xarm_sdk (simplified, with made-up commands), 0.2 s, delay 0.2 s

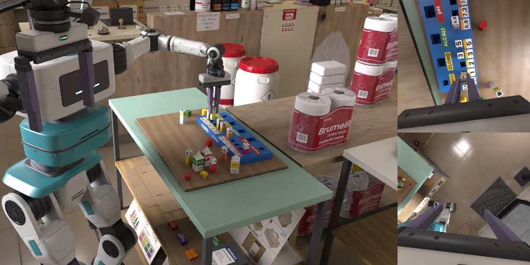R 410 -332 458, 0 0 -100, 0 -100 0, 128. L 293 587 93, 0 0 -100, -61 -79 0, 17. Base. Camera 986 -836 788, -42 79 -45, 87 49 3
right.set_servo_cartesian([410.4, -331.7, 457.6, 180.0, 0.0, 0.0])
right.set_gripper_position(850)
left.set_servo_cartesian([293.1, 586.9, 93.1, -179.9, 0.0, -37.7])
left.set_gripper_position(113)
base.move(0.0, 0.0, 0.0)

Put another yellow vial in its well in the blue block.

right.set_servo_cartesian([410.3, -332.1, 457.4, 180.0, 0.0, 0.0])
left.set_servo_cartesian([292.6, 587.6, 89.8, -179.8, -0.1, -37.5])
left.set_gripper_position(66)
base.move(-0.3, 0.0, 0.0)
